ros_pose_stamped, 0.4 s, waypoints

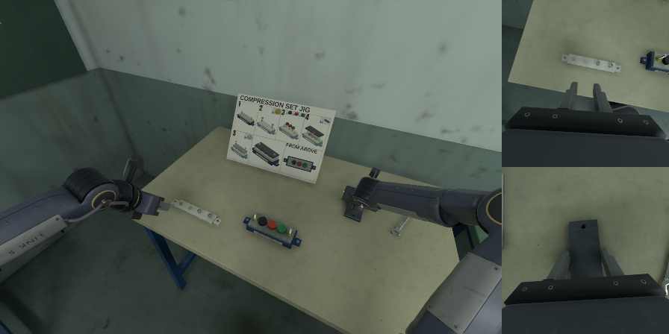R 602 -366 16, 53 -27 -80, -45 -89 0, 56. L 444 284 156, 52 -17 -84, -30 -95 0, 28. Base. Camera 57 4 646, 76 4 -65, 5 -100 0
right_pose: {position: {x: 0.6021, y: -0.3664, z: 0.0163}, orientation: {x: 0.924, y: -0.221, z: 0.304, w: 0.073}}
right_gripper: {position: 0.0559}
left_pose: {position: {x: 0.4437, y: 0.2836, z: 0.1557}, orientation: {x: 0.947, y: -0.147, z: 0.284, w: 0.043}}
left_gripper: {position: 0.0281}
base: {forward: 0.0000, left: 0.0000, turn_left: 0.000}

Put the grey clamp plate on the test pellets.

right_pose: {position: {x: 0.5939, y: -0.3476, z: 0.0828}, orientation: {x: 0.943, y: -0.112, z: 0.311, w: 0.036}}
right_gripper: {position: 0.0438}
left_pose: {position: {x: 0.4434, y: 0.2838, z: 0.1558}, orientation: {x: 0.946, y: -0.150, z: 0.285, w: 0.044}}
base: {forward: 0.0000, left: -0.0001, turn_left: 0.001}
